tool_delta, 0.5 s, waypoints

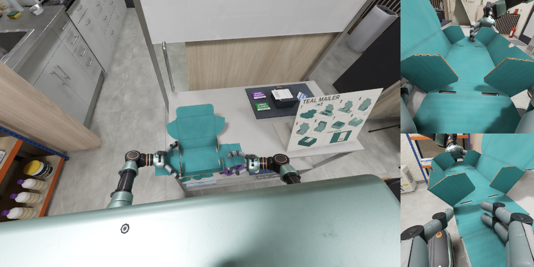R 153 732 245, -92 36 15, 15 -3 99, 44, tips 0 -31 145, 12 30 147, -12 30 146. L -96 729 263, 94 30 14, 15 0 -99, 126, tips 0 99 128, 12 -99 131, -12 -91 135. Base. Head -7 60. Camera 755, 0 87 50, 100 0 0

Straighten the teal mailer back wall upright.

R491498502501498503501t500500500i500500500m500503501 L503501498500500500500t500477513i500519511m500520509
